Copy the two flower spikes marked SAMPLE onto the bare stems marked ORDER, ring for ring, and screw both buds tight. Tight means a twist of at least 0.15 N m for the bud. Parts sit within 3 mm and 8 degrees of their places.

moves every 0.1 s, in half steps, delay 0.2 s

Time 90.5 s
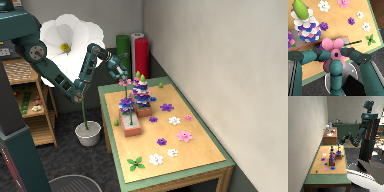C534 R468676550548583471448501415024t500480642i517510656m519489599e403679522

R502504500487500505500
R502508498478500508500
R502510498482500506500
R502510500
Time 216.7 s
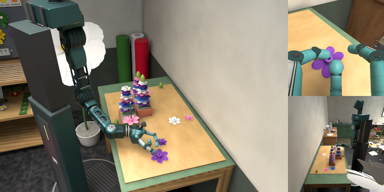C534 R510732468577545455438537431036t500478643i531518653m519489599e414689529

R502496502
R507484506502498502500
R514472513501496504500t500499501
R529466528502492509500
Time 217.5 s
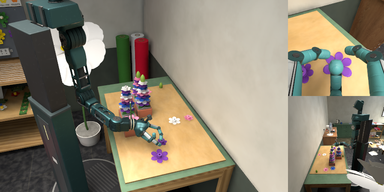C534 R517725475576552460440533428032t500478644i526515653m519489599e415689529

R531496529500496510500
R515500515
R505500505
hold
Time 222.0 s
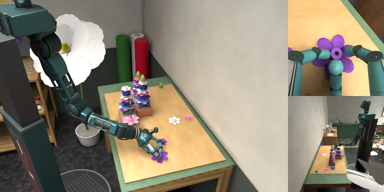C534 R515744470562569463436518425032t500478644i526515652m519489599e409686499

hold
Ri496498501
Ri496498501
Ri496498501
Ri496498501
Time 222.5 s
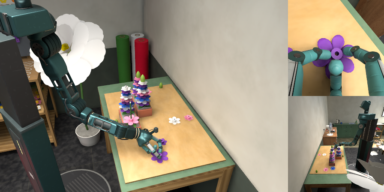C534 R515744470562569463436518425028t500480644i522513653m519489599e409686499

Ri496498501
Ri496498501
Rt500501499i496498501
Rt500500499
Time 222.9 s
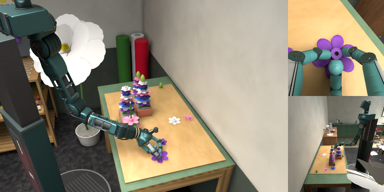C534 R515744470562569463436518425026t500480644i520511655m519489599e409686499

Rt500499499i495497500
Rt500499499i494497499
R500498502t500500499
R501476506500496498500t500501498
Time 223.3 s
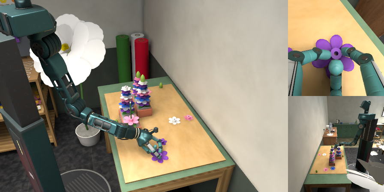C534 R515744470562569463436518425025t500479644i517510657m519489599e409686499

R500450512500492498500t500503498
R491424525503484496500
R480410537505476497500
R470404547504470499500
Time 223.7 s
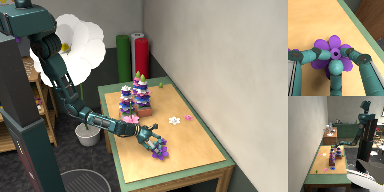C534 R515739471564569465438518423024t500479642i516509657m519489599e407686499

R463404550502468498500
R456408552500466498500
R452410555498466498500
R449412557498468500500
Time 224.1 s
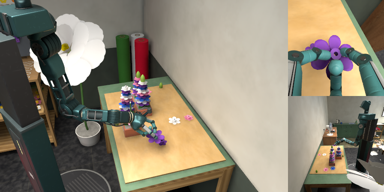C534 R508718482571568482457521412024t500479642i516509657m519489599e400688501

R449414557498470500500
R449414559498470500500
R448418563500470500500
R445424568500468500500
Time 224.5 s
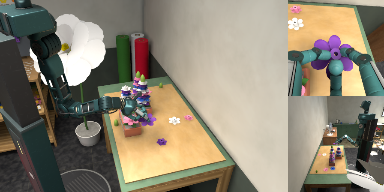C534 R499702492573568495475520405024t500479642i516509657m519489599e395688503

R440434571500466500500
R435452574500464498500
R437474575500464498500
R451502559500472498500
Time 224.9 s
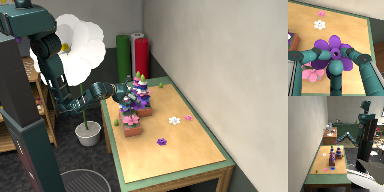C534 R486685508573568513499519402024t500479642i516509657m519489599e395688503

R470520537500482500500
R486518518
hold
hold
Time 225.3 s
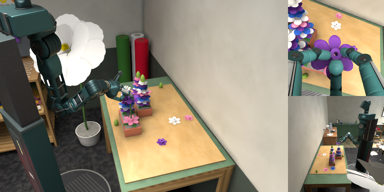C534 R476685519570567524516518403024t500479642i516509657m519489599e389689506

hold
R502504498494498499500
R505508497489500496500
R505510497491500496500
R502508498
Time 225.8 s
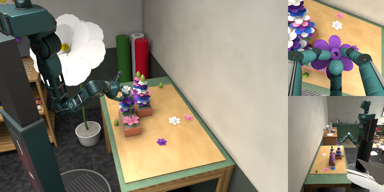C534 R477686519570567524517517403024t500479642i516509657m519489599e389689506

R500508500
R500510500
R500512500
R500510500
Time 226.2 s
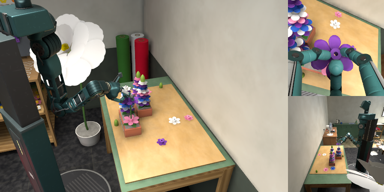C534 R477688519571567521517513402024t500479642i516509657m519489599e388689506

R500506500
hold
hold
hold
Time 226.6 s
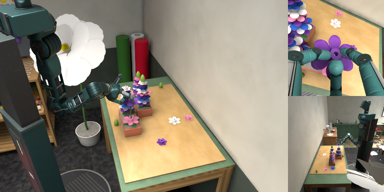C534 R477690519571567521517513402024t500479642i516509657m519489599e386689507

R500504500
R500510500t500502502
R500526500498500500500t500504501
R498544500496500497500t500506501
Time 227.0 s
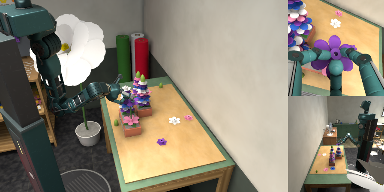C534 R477690519571567521517513402024t500479642i516509657m519489599e386689507

R500566500496500497500t500507499
R500582500495500495500t500507497
R500588500t500503498
R500586498
